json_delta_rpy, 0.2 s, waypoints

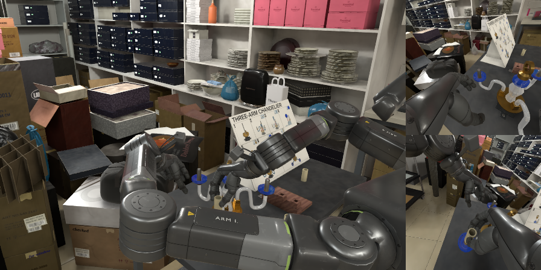R 416 227 190, 4 35 -94, 100 1 4, 15, tips 15 32 124, 24 62 125, 6 62 125, -10 43 56, -22 42 51. L 572 256 172, -22 -45 -87, -90 44 0, 65, tips 15 -7 125, 24 -87 126, 7 -86 126, -10 -40 66, -22 -39 60. Base. Camera -192 635 666, 81 -47 -36, -50 -87 1

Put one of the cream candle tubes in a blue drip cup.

{"right": {"position": {"x": 0.1, "y": -0.7, "z": -15.3}, "grip": 0.00, "thumb": {"thumb_x": 1.2, "thumb_y": 11.1, "thumb_z": -3.1}, "index": {"index_x": -1.0, "index_y": -5.5, "index_z": -1.6}, "middle": {"middle_x": 0.0, "middle_y": -4.8, "middle_z": -1.9}, "ring": {"ring_x": -0.3, "ring_y": -0.5, "ring_z": 0.2}, "little": {"little_x": 0.7, "little_y": -0.8, "little_z": 0.5}}, "left": {"position": {"x": 0.0, "y": -0.1, "z": 0.2}, "grip": 0.68, "thumb": {"thumb_x": -0.1, "thumb_y": -0.1, "thumb_z": 0.0}, "index": {"index_x": 0.0, "index_y": -0.2, "index_z": 0.0}, "middle": {"middle_x": 0.0, "middle_y": -0.2, "middle_z": 0.0}, "ring": {"ring_x": -0.1, "ring_y": 0.0, "ring_z": -0.1}, "little": {"little_x": 0.3, "little_y": 0.1, "little_z": 0.0}}, "base": {"forward": 0.0, "left": -0.1, "turn_left": 0.0}}
